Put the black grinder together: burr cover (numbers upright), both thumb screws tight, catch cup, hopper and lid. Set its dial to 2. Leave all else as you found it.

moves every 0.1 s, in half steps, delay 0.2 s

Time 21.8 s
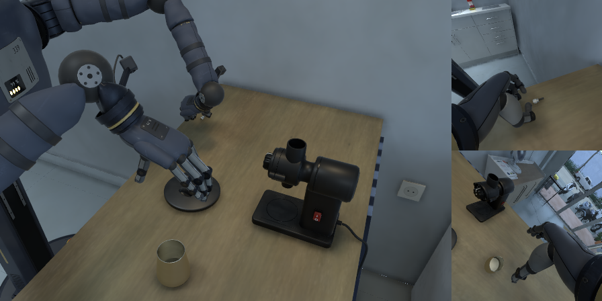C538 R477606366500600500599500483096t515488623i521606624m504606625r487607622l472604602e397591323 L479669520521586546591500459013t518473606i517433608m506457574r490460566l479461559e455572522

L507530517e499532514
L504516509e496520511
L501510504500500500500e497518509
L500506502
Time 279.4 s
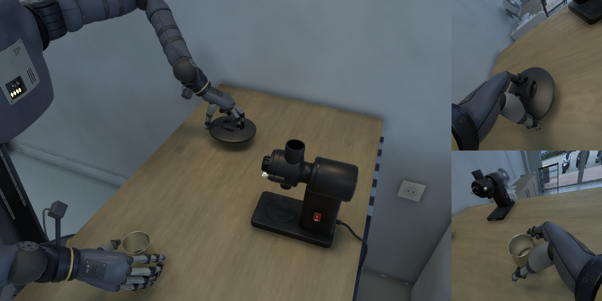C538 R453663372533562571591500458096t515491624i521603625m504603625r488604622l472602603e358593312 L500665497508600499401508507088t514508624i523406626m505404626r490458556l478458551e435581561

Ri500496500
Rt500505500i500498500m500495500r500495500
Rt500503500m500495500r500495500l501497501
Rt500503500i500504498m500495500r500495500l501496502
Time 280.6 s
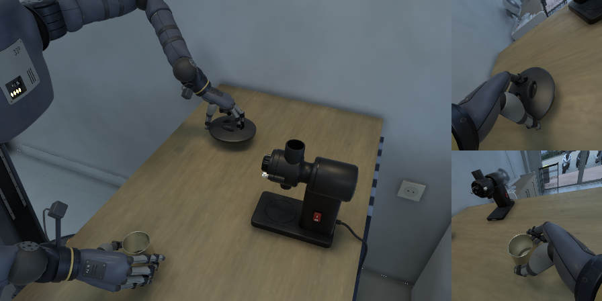C538 R453663372533562571591500458075t515504625i521602626m504587625r488587621l472596607e358593312 L500665497508600499401508507088t514508624i523406626m505404626r490458556l478458551e435581561

Rt500503500m500495500r500495500l500495501
Rt500499500m500499500r500506500l500498501
Rt500507500i500498501m500498500
Rt500514500i500494502m500497499l500501500
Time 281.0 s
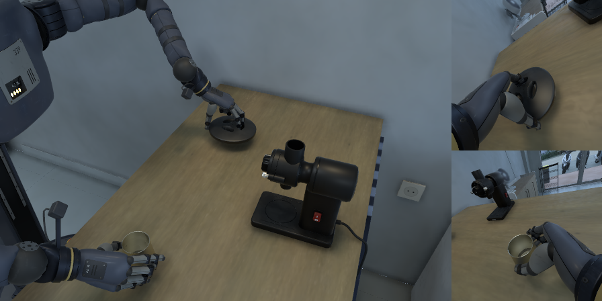C538 R453663372533562571591499458072t515506625i521602625m504583626r488581621l472589609e358593312 L500665497508600499401508507088t514508624i523406626m505404626r490458556l478458551e435581561

Rt500518499i500493502m500496499
Rt500514499m500494499
Rt500512499i500496501m500489499r500498500l500498500
Rt499511499i500497500m500487498
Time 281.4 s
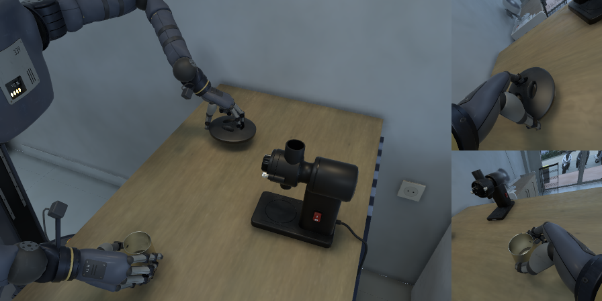C538 R453663372533562571591499458064t516511625i521595627m504586626r488589621l472590609e358593312 L500665497508600499401508507088t514508624i523406626m505404626r490458556l478458551e435581561

Rr500498500
Rt499512499i500499500m500487498r500498500l500499500
hold
hold
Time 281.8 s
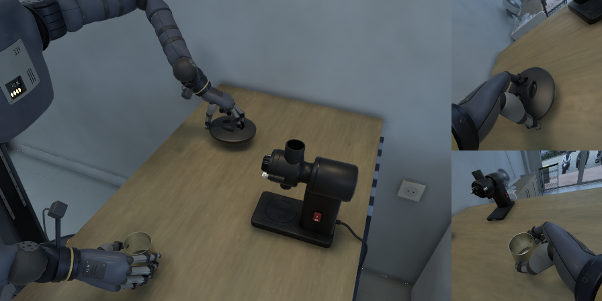C538 R453663372533562571591499458062t516511625i521592628m504586626r488586621l472588609e358593312 L500665497508600499401508507088t514508624i523406626m505404626r490458556l478458551e435581561

hold
R500502498
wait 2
R500468500
R500438500t498513498i500499499
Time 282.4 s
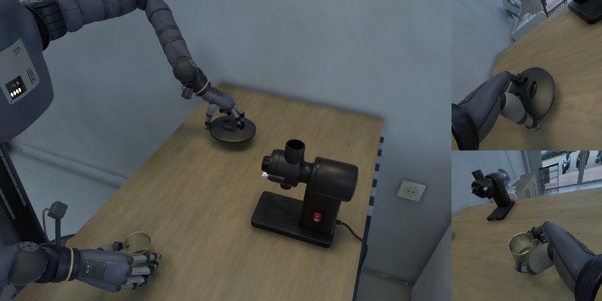C538 R453663372533562571591499458062t516511625i521591628m504586626r488585621l472587609e358593312 L500665497508600499401508507088t514508624i523406626m505404626r490458556l478458551e435581561

R500450500
R498482500 Lt499479503i501513501
Rt498514499i500499500m501486498r500498500l500499500
hold
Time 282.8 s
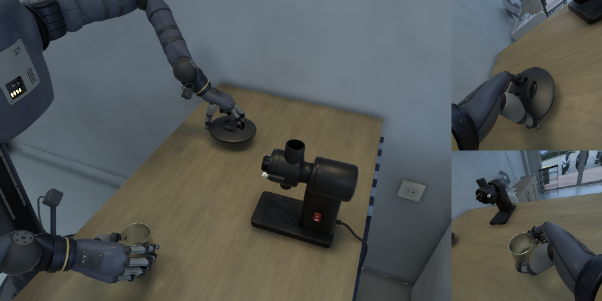C538 R453655371533562571591499458061t516511624i521590627m503586626r488585621l472587609e355589311 L500665497508600499401508507088t514508624i523406626m505404626r490458556l478458551e435581561

hold
hold
Re506492497
hold
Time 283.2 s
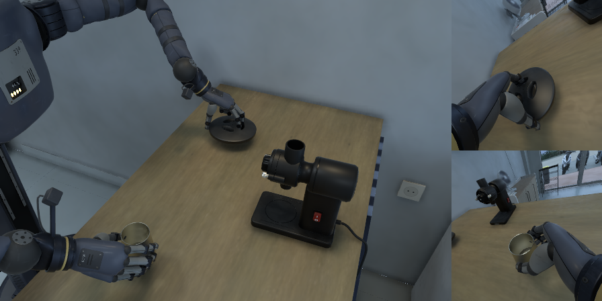C538 R453655371533562571591500458061t515511625i521589627m504585626r488584621l472586609e355589311 L500665496508600499401508507088t512508624i523406626m505404626r490458556l478458551e435581561

Re510490498 Lt502479503
hold
Re512488498
hold
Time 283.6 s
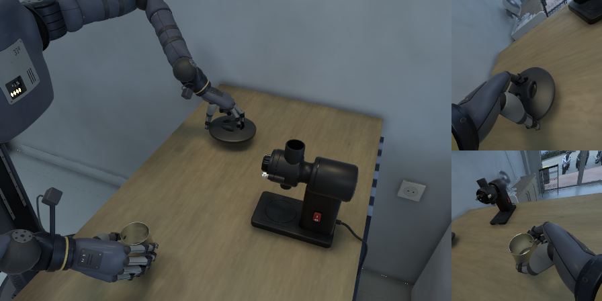C538 R453655371533562571591500458061t514511625i521589627m504585626r488584621l472586609e356587311 L500665497508600499401508507088t513508624i523406626m505404626r490458556l478458551e435581561

hold
R509488519503492495500
R521474539508484490500e533498500
R523472549508480490500e535500502
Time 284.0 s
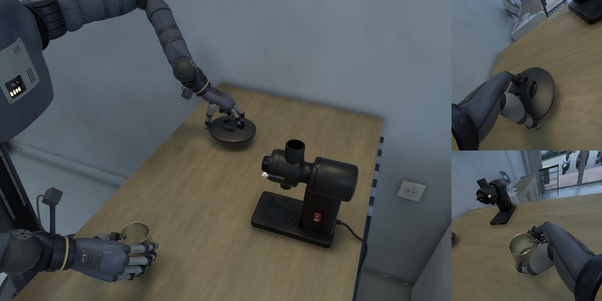C538 R453655371533562571591500458061t514511625i521589627m504585626r488584621l472586609e357585311 L500665497508600499401508507088t513508624i523406626m505404626r490458556l478458551e436581561

R521474549509480492500e527512503
R513484540507484495500
R509488529504486497500
R507490527504488499500
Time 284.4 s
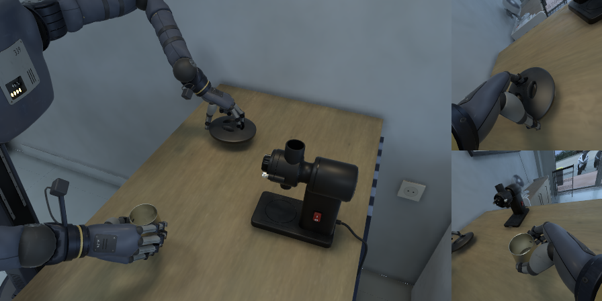C538 R458649381527555579596496471061t514511625i521589627m504585626r488584621l472586609e364587312 L500665497508600499401508507088t513508624i523406626m505404626r490458556l478458551e435582561

R509492527504488499500e501536506
R516498534500486502500e518536507
R525504540497484507500e538530509
R535502534495490507500e550510509
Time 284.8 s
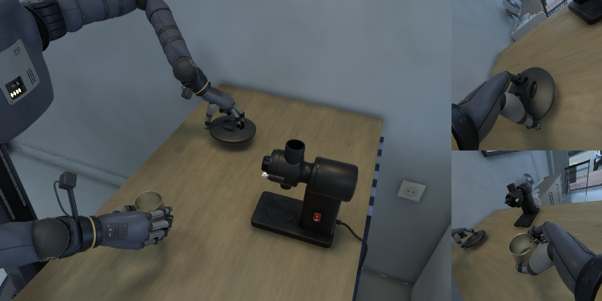C538 R460647388519552583598495480061t514511625i521589627m504585626r488584621l472586609e366592312 L500665497508600499401508507088t513508624i523406626m505404626r490458556l478458551e435581561

R534510518493500507500e542508509
R536508506491506506500e530512509
R538510497491512506500
R547506488492518503500
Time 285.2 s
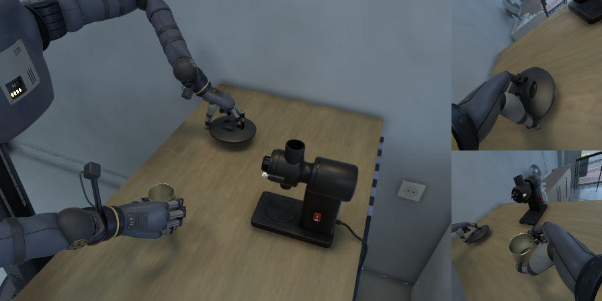C538 R466648395511556582599500487061t514511625i521589627m504585626r488584621l472586609e375596314 L500665497508600499401508507088t513508624i523406626m505404626r490458556l478458551e435581561

R550504483494522503500
R551500479496526501500
R547496477498526498500
R541494479497526496500
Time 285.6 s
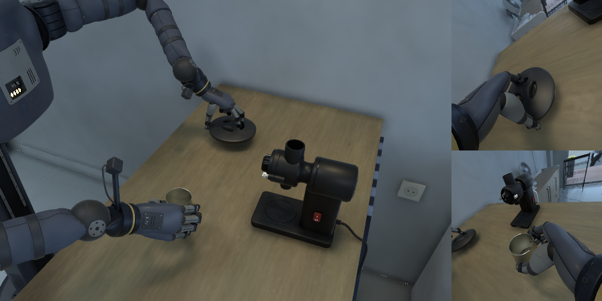C538 R475650392518561577597502476061t514511625i521589627m504585626r488584621l472586609e379603317 L500665496508600499401508507088t513508624i523406626m505404626r490458556l478458551e435581561

R536498487499530496500
R533502502500532498500
R531506515500534498500
R530506521500536498500
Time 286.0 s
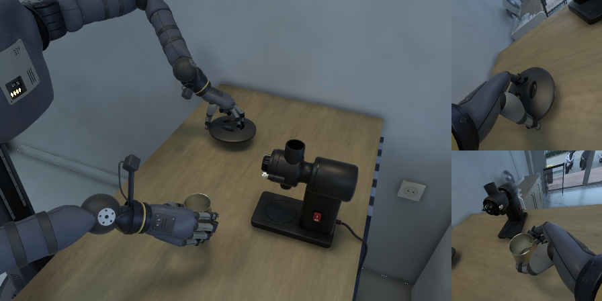C538 R486650388534562571590500456061t514511625i521589627m504585626r488584621l472586609e381612320 L500665496508600499401508507088t513508624i523406626m505404626r490458556l478458551e435581561

R530508521500538500500e537554546
R530506521500538500500e542548551
R531508523500536500500e543546557
R531508523500536500500e546544563
